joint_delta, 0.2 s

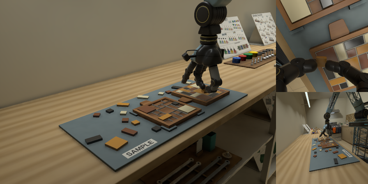R joints 2 34 -11 120 12 28 20, 609 -112 63, 0 -1 -100, 75 -67 1, 14, tips 0 -21 158, 30 116 165, 0 16 160, -30 115 164. Torso joints 556. Camera 378 738 376, 50 -79 -35, -85 -52 -3

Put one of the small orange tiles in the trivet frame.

R477511523473478513473496t500501499i500500500m500499499r500500500
